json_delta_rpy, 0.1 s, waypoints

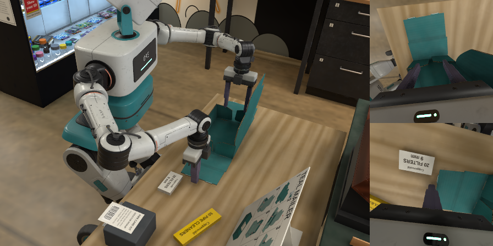R 421 -215 13, 0 0 -100, 11 99 0, 0. L 473 191 84, 0 -9 -100, 99 -11 1, 77. Base. Camera 647 -1098 939, -24 77 -60, 95 32 4

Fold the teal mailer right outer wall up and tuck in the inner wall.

{"right": {"position": {"x": 0.5, "y": 6.4, "z": -3.0}, "rotation": {"roll": -0.1, "pitch": 0.1, "yaw": -0.3}}, "left": {"position": {"x": -5.1, "y": 1.2, "z": -13.0}, "rotation": {"roll": 0.2, "pitch": 1.1, "yaw": -0.4}, "grip": 0.57}, "base": {"forward": -0.1, "left": -0.1, "turn_left": 0.0}}
